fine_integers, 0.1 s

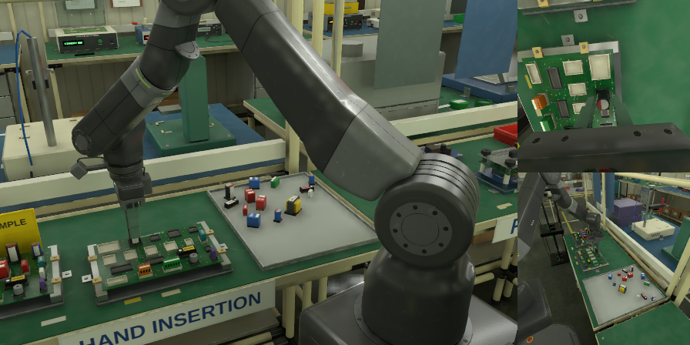R 587 241 62, 0 0 -100, 99 -17 0, 30. Camera -296 487 588, 77 -48 -42, -53 -85 -1
58728,24081,6159,24027,20201,66,3030

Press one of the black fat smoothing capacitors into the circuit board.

58694,24008,6326,24034,20206,1,3030
